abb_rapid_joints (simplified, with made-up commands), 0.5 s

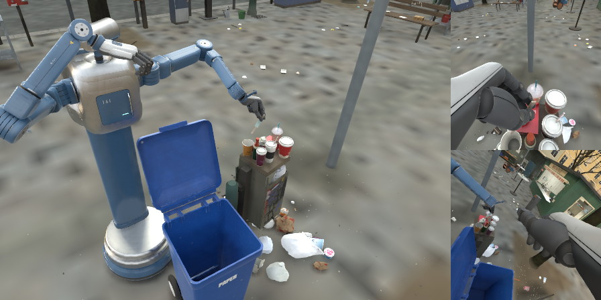R joints 103 29 -47 119 103 -82 30, 446 51 1794, 6 19 -98, 33 92 20, 0, tips 91 135 113, 32 103 144, 7 107 152, -18 99 145, -44 88 125. L joints 82 110 -99 118 41 -79 150, 435 850 1310, 48 19 -86, 48 -87 7, 0, tips 21 -56 176, 33 -75 178, 9 -77 177, -14 -60 79, -31 -60 72. Torso joints 732. Camera 1695 -357 2369, -64 47 -61, 58 82 2
T_ROB_R: MoveAbsJ [102.9,29.4,-46.7,118.6,103.0,-82.4,29.9], v10, fine, tool0;
T_ROB_R: g_MoveTo 0.0;
T_ROB_R: Set_thumb [91.1,135.4,113.2];
T_ROB_R: Set_index [32.5,102.7,143.6];
T_ROB_R: Set_middle [6.9,106.5,152.0];
T_ROB_R: Set_ring [-18.3,99.1,144.5];
T_ROB_R: Set_little [-43.9,88.0,124.6];
T_ROB_L: MoveAbsJ [81.7,110.0,-98.7,117.6,40.5,-78.8,149.6], v10, fine, tool0;
T_ROB_L: g_MoveTo 0.0;
T_ROB_L: Set_thumb [21.5,-55.7,176.4];
T_ROB_L: Set_index [33.4,-74.5,178.3];
T_ROB_L: Set_middle [9.1,-76.9,177.3];
T_ROB_L: Set_ring [-14.0,-60.3,79.4];
T_ROB_L: Set_little [-31.4,-59.6,72.0];
Set_torso [731.9];

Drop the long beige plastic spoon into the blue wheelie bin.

T_ROB_R: MoveAbsJ [102.8,29.4,-46.7,118.7,103.0,-82.3,29.8], v10, fine, tool0;
T_ROB_R: Set_thumb [91.1,135.4,113.3];
T_ROB_R: Set_index [32.5,102.7,143.5];
T_ROB_R: Set_middle [6.9,106.5,151.4];
T_ROB_R: Set_ring [-18.1,99.3,144.1];
T_ROB_R: Set_little [-43.8,88.1,124.3];
T_ROB_L: MoveAbsJ [82.3,107.2,-97.6,116.8,40.4,-76.8,145.6], v100, fine, tool0;
T_ROB_L: Set_thumb [22.4,-67.2,172.5];
T_ROB_L: Set_index [32.8,-68.2,176.2];
T_ROB_L: Set_middle [8.6,-73.1,175.7];
T_ROB_L: Set_ring [-14.2,-60.6,79.0];
T_ROB_L: Set_little [-30.9,-59.6,72.0];
